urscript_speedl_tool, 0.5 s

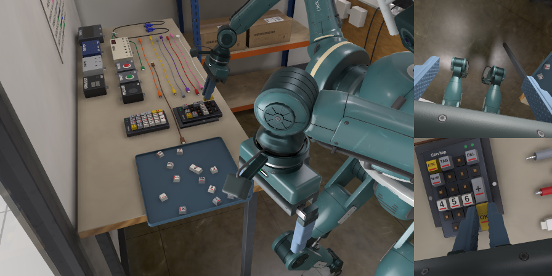R -24 610 969, -33 94 -10, -29 0 96, 14. L 82 418 313, 0 100 0, -53 0 85, 110. Base. Camera 1465, -2 64 77, 100 4 0

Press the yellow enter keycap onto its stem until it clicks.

speedl(in_tool([-0.016, -0.001, 0.038, 0.00, 0.00, 0.00]), a=5) # right
rq_move(233) # right
speedl(in_tool([0.000, 0.000, 0.000, 0.00, 0.00, 0.00]), a=5) # left
rq_move(0) # left
set_base([0.000, 0.000, 0.000])
